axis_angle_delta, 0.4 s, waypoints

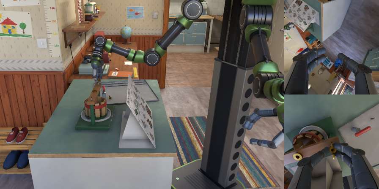R 612 -466 217, -1 -1 -100, -70 -71 1, 8, tips 0 -13 145, 12 13 146, -12 12 146. L 570 630 393, 38 -66 -64, 30 75 -59, 30, tips 0 24 145, 12 -23 147, -12 -23 147. Base. Camera 1191 1014 790, -49 -78 -39, -85 52 2

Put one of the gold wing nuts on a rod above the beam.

right position: 0.0 -0.1 -0.7; rotation: -0.90 -0.42 -0.11 0.1; gripper: 0.0; thumb: 0.0 0.7 -0.3; index: 0.0 -0.6 -0.2; middle: 0.0 -0.4 -0.2
left position: 0.0 0.0 0.0; gripper: 3.0; thumb: 0.0 0.0 0.0; index: 0.0 0.0 0.0; middle: 0.0 0.0 0.0
base: 0.0 0.0 0.0
